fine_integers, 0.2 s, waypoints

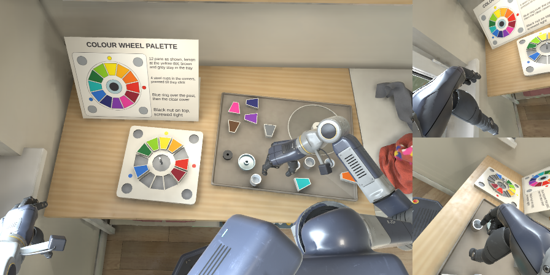R 312 -273 853, -20 8 -98, 36 93 0, 37, tips 15 11 124, 15 82 126, 7 44 74, -10 40 66, -21 39 60. L 316 353 1052, 0 0 -100, -100 0 0, 96, tips 15 12 123, 21 -106 124, 4 -106 125, -13 -107 122, -28 -104 102. Base. Camera 70 39 1847, 39 -13 -91, -33 -95 0
31204,-27328,85303,-5334,-28830,-628,3669,1479,1131,12427,1462,8219,12566,664,4382,7433,-971,4038,6628,-2139,3882,5980,31624,35302,105190,22193,-22187,1,9600,1503,1200,12308,2110,-10567,12423,400,-10621,12530,-1255,-10690,12154,-2816,-10437,10222,0,0,0

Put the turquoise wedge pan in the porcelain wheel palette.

28960,-32781,84924,-3042,-28294,-440,3666,1478,1140,12428,1463,8235,12567,665,4383,7443,-977,3973,6555,-2119,3875,5982,31636,35293,105190,22201,-22197,3,9600,1503,1200,12308,2110,-10567,12423,400,-10621,12530,-1255,-10690,12154,-2816,-10437,10222,-2,-8,0
